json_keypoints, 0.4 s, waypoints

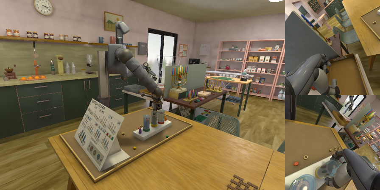R 316 -486 914, 0 0 -100, 30 95 0, 56, tips 15 11 124, 24 82 126, 6 82 126, -10 40 61, -22 39 55. L 460 320 1018, 0 0 -100, -86 51 0, 28, tips 16 -17 107, 16 -77 108, 6 -44 74, -10 -40 66, -21 -39 59. Base. Camera 55 -1550 1361, 14 95 -27, 99 -14 3
{"right": {"points": [315.9, -485.7, 1033.7, 304.9, -522.7, 913.8, 328.1, -449.9, 913.5], "thumb": [14.6, 10.9, 124.4], "index": [23.8, 82.4, 125.6], "middle": [6.1, 82.2, 125.5], "ring": [-9.9, 39.8, 61.1], "little": [-21.5, 39.4, 55.4]}, "left": {"points": [460.5, 320.2, 1137.8, 439.4, 332.2, 1017.8, 480.9, 307.5, 1017.8], "thumb": [16.4, -17.1, 106.5], "index": [16.1, -77.2, 107.7], "middle": [6.2, -43.5, 74.1], "ring": [-9.8, -40.5, 66.1], "little": [-21.0, -39.3, 59.4]}, "base": [0.0, 0.0, 0.000]}

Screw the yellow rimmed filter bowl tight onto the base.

{"right": {"points": [316.0, -485.9, 1033.5, 315.6, -525.4, 913.6, 317.5, -447.3, 913.4], "thumb": [14.6, 9.9, 124.3], "index": [23.8, 83.4, 125.6], "middle": [6.1, 83.3, 125.5], "ring": [-9.9, 41.0, 65.2], "little": [-20.7, 39.4, 59.5]}, "left": {"points": [460.5, 320.4, 1137.7, 439.4, 332.3, 1017.8, 480.8, 307.7, 1017.7], "thumb": [16.4, -16.7, 106.3], "index": [15.9, -76.5, 107.4], "middle": [6.3, -43.5, 73.6], "ring": [-9.8, -40.6, 65.6], "little": [-20.7, -39.3, 59.3]}}
